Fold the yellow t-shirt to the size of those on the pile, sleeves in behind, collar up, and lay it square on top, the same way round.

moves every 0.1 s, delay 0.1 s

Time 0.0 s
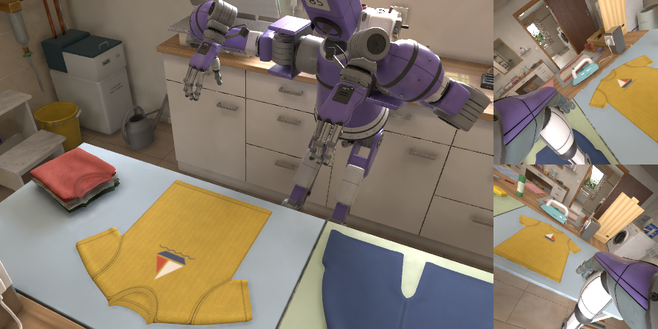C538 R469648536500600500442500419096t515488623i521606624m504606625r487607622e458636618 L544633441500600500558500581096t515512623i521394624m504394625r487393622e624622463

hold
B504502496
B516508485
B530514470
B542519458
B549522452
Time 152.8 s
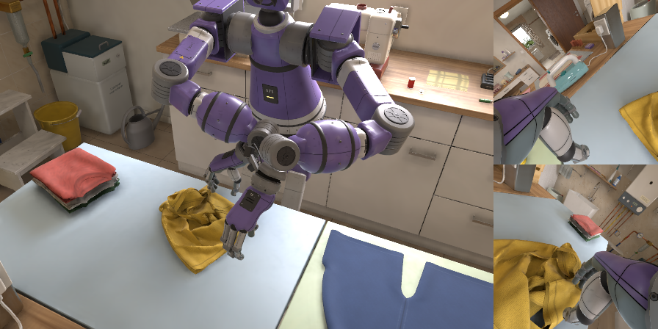C538 R483695473498600501405498532044t515518624i521577626m504577625r488577621e448626501 L496677409500600500565500576051t515486624i521420625m504421626r488420621e582633456

R503510502500509500500e504515502
R502510501500506500500e504510502
R501511501500503500500e503509501
R501510501e502509502
R500511501e501511502
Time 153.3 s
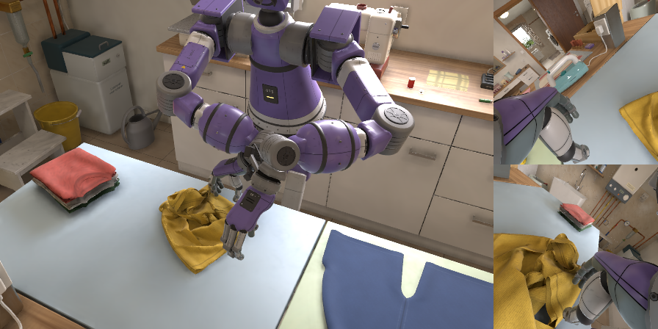C538 R484701474498600501411498545044t515518624i521577626m504577625r488577621e450634501 L496677409500600500565500576051t515486624i521420625m504421626r488420621e582633456

R500510500e501510503
R500511500e501511503
R500509500
R500511501
R500509500
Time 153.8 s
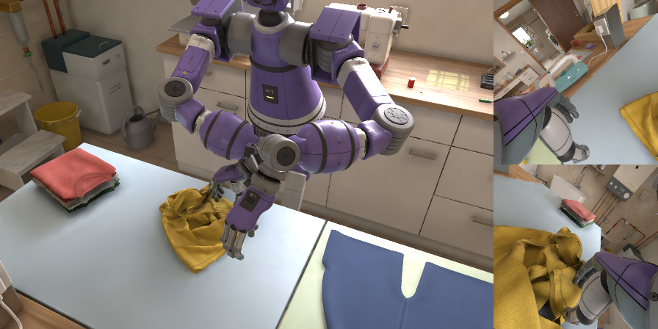C538 R484706474498600501411498545044t515518624i521577626m504577625r488577621e451639503 L496677409500600500565500576051t515486624i521420625m504421626r488420621e582634456

R500507500
R500504500
hold
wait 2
Rt500505500i500495500m500495500r500495500
R501502500e500506502
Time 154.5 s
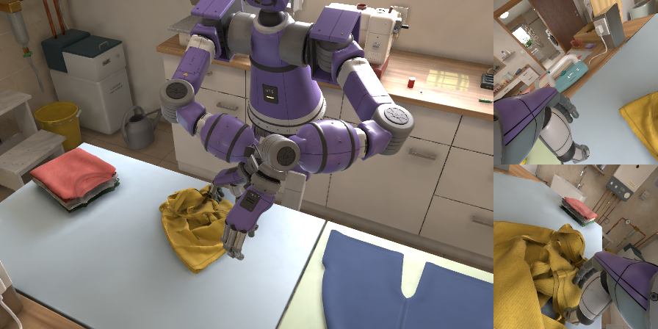C538 R484709474498600501411498545044t515517624i521576625m504577625r488577621e452641503 L496677409500600500565500576051t515486624i521420625m504421626r488420621e582634456

Ri500495500r500495500e500507503
Rt500504500i500494500m500495500r500495500
Rr500495500
Rt500504500i500494500m500496500r500495500
Rt500504500i500494500m500496500r500495500
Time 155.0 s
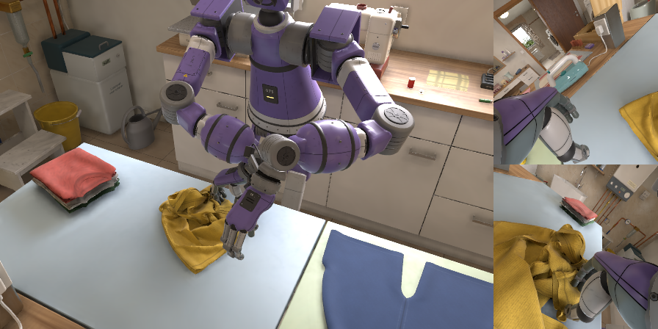C538 R484709474498600501411498545032t515523624i521570626m504569625r488569621e452642503 L496677409500600500565500576051t515486624i521420625m504421626r488420621e582633456

Rt500504500i500494500m500496500r500495500
Rt500504500i500493499m500496500r500495500
Rt500504500i500493499m500496500r500495500
Rt500505500i500494500m500496501r500495500
Rt500505500i500495500m500496501r500495500
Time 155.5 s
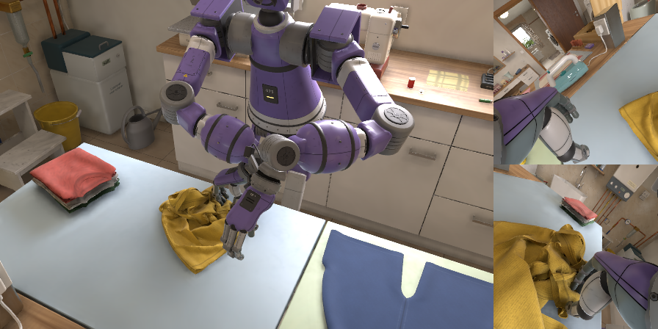C538 R484709474498600501411498545020t515528624i521562625m504563625r488561621e452642503 L496677409500600500565500576051t515486624i521420625m504421626r488420621e582634456

Rt500505500i500495500m500496500r500495500
R500503500t500505500i500493500m500495500r500495500
Rt500506500i500494500m500495500r500495500
Rt500506500i500492499m500495500r500495500
Rt500507499i500495499m500495500r500495500
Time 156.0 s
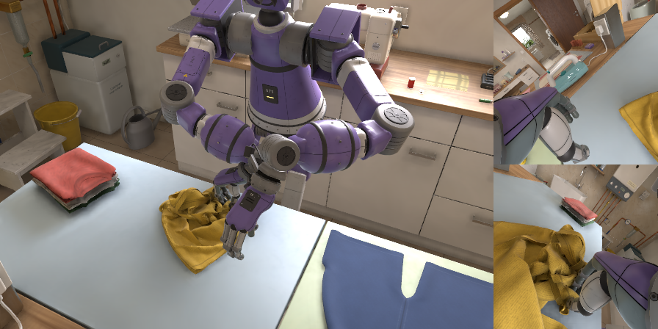C538 R484708474498600501411498545008t515533625i521556627m504556625r488553622e452642503 L496677409500600500565500576051t515486624i521420625m504421626r488420621e582633456

Ri500497499m500495500r500495500
Rt500504499m500494500
Rm500494499
Rt500512497i500492498m500497498
Rt502527490i499484494m500494496
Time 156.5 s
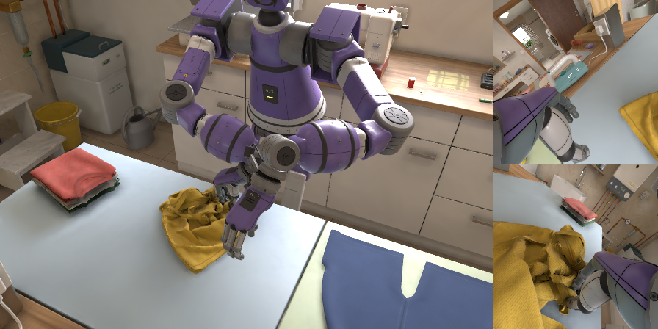C538 R484708474498600501411498545005t515533626i521554626m504551626r488547622e452642503 L496677410500600500565500576051t515486624i521420625m504421626r488420621e582634456

Rt504539481i498477489m501490493
Rt505542478i497476488m501488493
hold
R500503501m501488494
hold
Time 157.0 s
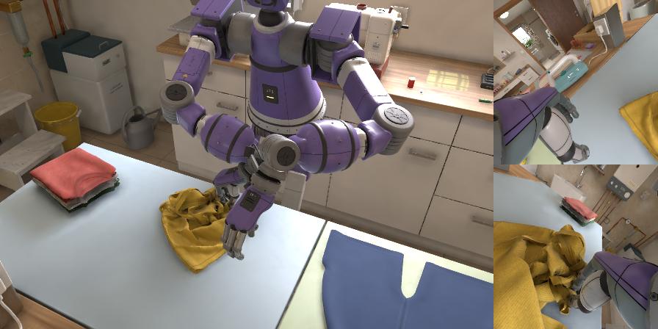C538 R484708474498600501411498545002t515535625i521552626m503551625r488547622e452642503 L496677409500600500565500576051t515486624i521420625m504421626r488420621e582634456

hold
hold
hold
hold
R500503501
hold
hold
hold
hold
R500503501
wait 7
R500498502500499500500
R500493502500497500500
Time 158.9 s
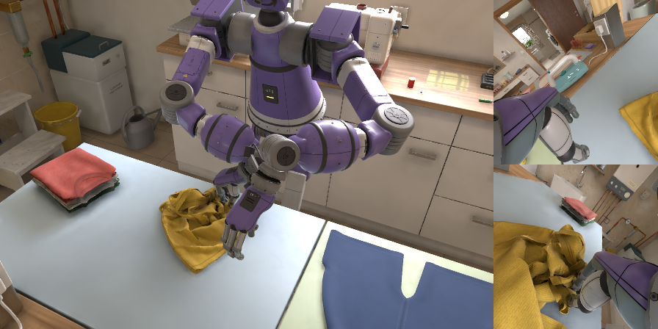C538 R485708474498600501411498545002t515536625i521552626m505552626r488547622e452642504 L496677409500600500565500576051t515486624i521420625m504421626r488420621e582634456

R498489501500495500500e495488497
R497486501500493500500e494480495
R497484501500492500500e493475495
R496483502500491499500e493473496
R495484502500490499500e492471497
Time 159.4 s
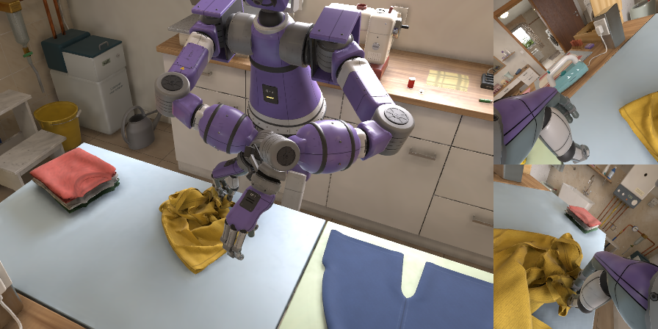C538 R483702475498600500406498535002t516536625i521552626m505552626r488547622e449635502 L496677409500600500565500576051t515486624i521420625m504421626r488420621e582634456

R493484502500488500500e492470498
R491484503501487500500e492470499
R490484504501486500500e491468501
R488485504501485500500e489467503
R486485504500484500500e485472506
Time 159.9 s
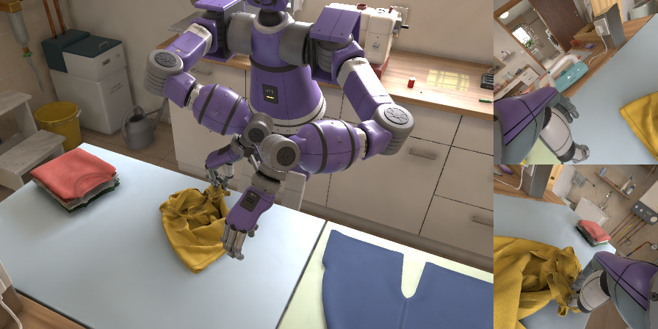C538 R479693477498600500401498512001t516536625i521553626m505551625r488547622e444619501 L496677409500600500565500576051t515486624i521420625m504421626r488420621e582633456

R484485505500483499500
R482486506501483499500
R480487506501482500500
R480489506500482500500
R480490506500482500500
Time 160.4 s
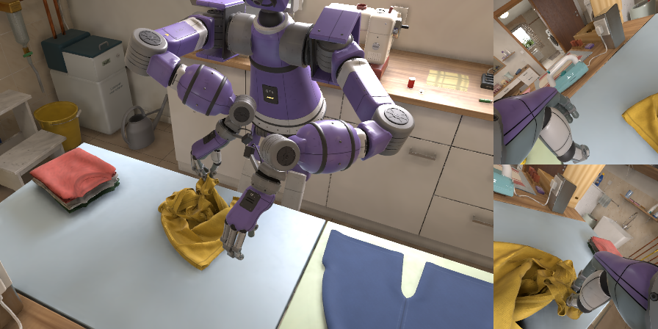C538 R470686480499600500402499480001t517536625i521553626m505551625r488547622e434607507 L496677409500600500565500576051t515486624i521420625m504421626r488420621e582634456

R481491506500483500500
R481492507500483499500
R482493506500484499500e474493525
R483495506500486500500e476496524
R486496505500489500500
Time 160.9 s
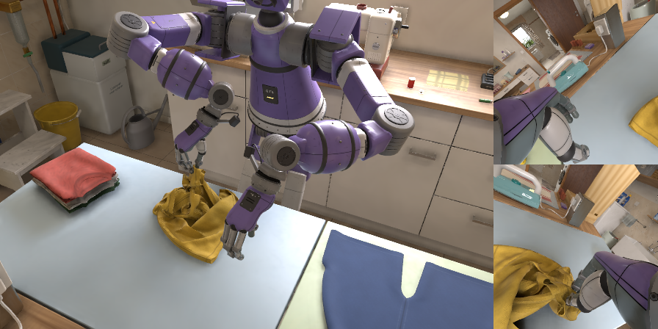C538 R460682483500600500413500451000t518536625i521553626m505550625r488547622e421600519 L496677409500600500565500576051t515486624i521420625m504421626r488420621e582634456

R492498503500493500500
R497499501
hold
hold
hold
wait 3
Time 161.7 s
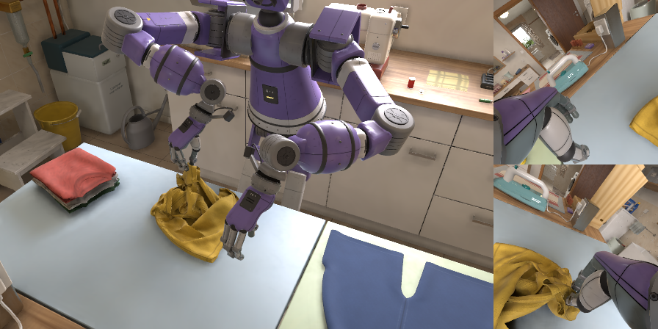C538 R457681484500600500417500444000t518536625i521553626m505550625r488547622e416599524 L496677409500600500565500576051t515486624i521420625m504421626r488420621e582634456

R499501496500497500500 L505501510t500495500i500505500m500505499r500505500
R497501492500494500500 L510502521m500505499e517497505
R495501489500491500500 L513503528t500495500m500505500r500505500
R495502487500490500500 L513503531t500496500i500504500m500504500r500505500
R494503486500489500500 L514505535t500496500i500504500m500504500r500505500
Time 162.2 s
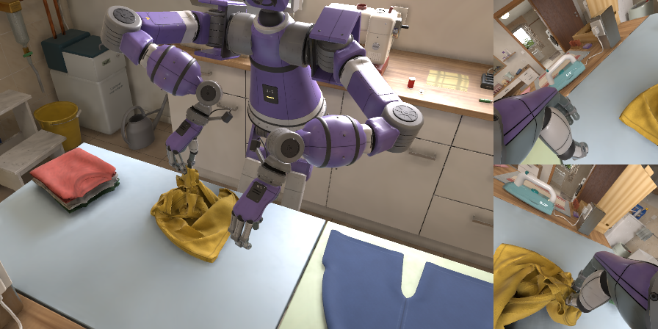C538 R456681480500600500423500436000t519536625i521553626m505550625r488547622e415599525 L500678418500600499565501576041t515481624i521425625m504426625r488425622e588633458

R493502485500489500500 L514505537i500504500m500503500
R493502484500488499500 L512506538t500497500i500501500m500501500
R493503484500488499500 L510506539t501488498i499506499m500503499
R493503484499487500500 L509507541t500499500i500501500m500501500
R494502484499488500500 L507508540t500492499i500505500m500503500e509501506
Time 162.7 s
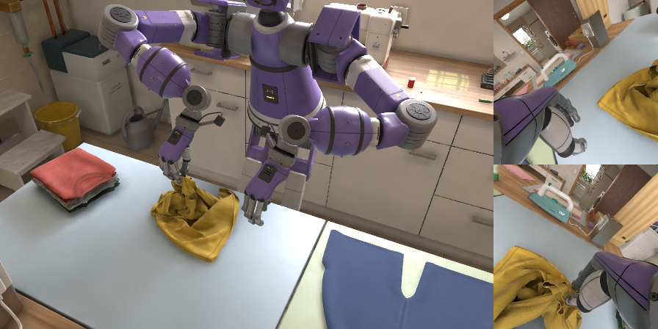C538 R452683472500600500438500421000t519537625i521553626m505550625r488547622e413599529 L507681438500600499565501576026t516472623i521431625m504431624r488429621e598634463

R494502485500489500500 L503508538t499505501i500498501m500499501
R494502486500490500500 L500508536
R495502489500491500500 L496510534
R496501491499492500500 L493510531
R498501495 L490509527
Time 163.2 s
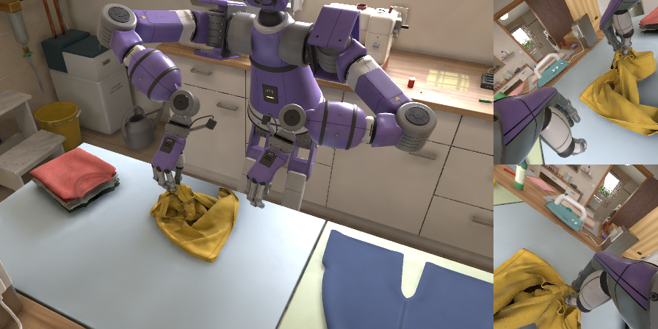C538 R449684465500600500454500411000t520537625i521554626m505549625r488547622e411599531 L507685457500600500565501576031t515476624i521430625m504430625r488429621e599638465

Rt501539479 L487510527500498500500
R500500500 L484511527500496500500
L482511526500495500500e467521495
L481511526500494500500
L480511525499493500500
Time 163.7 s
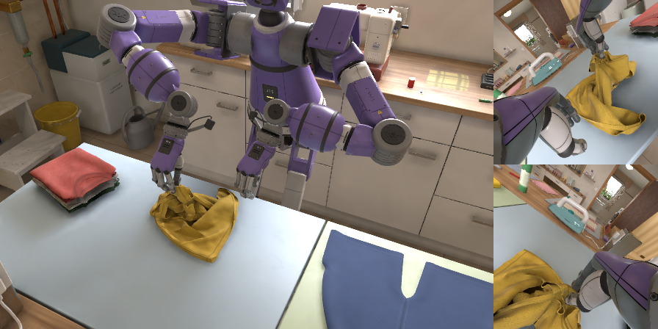C538 R449684464500600500456499410000t520537625i521554627m505549625r488547622e411600532 L499691472499600500561501579031t515476624i521430625m504430625r488429621e587648463

L479511524499492500500
L479511522500492500500
L479510520500493500500
L480509518499494500500e465515507
L481508516499494500500
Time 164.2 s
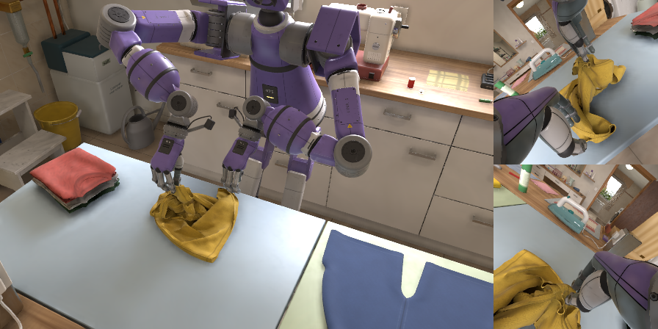C538 R449684464500600500456499410000t520537625i521554627m505549625r488547622e411600532 L489696483499600499549501587031t515476624i521430625m504430625r488429621e567660465

L484507512500495500500
L491504507500497500500
L497501503
R500500499
hold
